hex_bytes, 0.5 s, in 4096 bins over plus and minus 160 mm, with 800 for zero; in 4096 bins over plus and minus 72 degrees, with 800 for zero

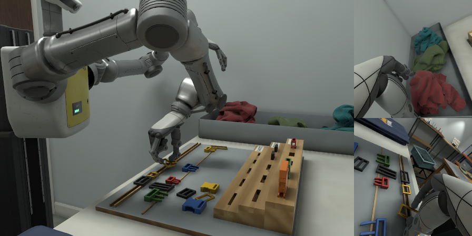R -36 292 819, -3 100 -3, -82 -4 -58, 11, tips 16 30 122, 18 65 123, 7 48 69, -11 45 62. L 142 35 1308, 0 100 0, -100 0 3, 104, tips 9 10 133, 25 -112 135, 6 -113 135, -11 -113 131. Base. Camera 329, 0 19 98, 100 0 0

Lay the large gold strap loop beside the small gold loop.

7FE8538948047FB7EDFFF800800800800800800800800800800800800800800800800800800000800800800800800800800800800800800800800800800
